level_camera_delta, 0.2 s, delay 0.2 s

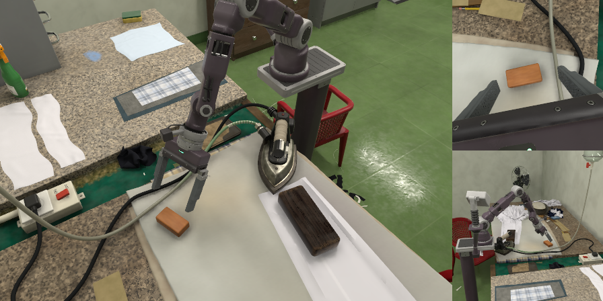R -154 731 534, -34 83 -44, -79 0 61, 109. Camera 819, -2 73 69, 100 2 0

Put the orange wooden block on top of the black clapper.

R502514488500500500500
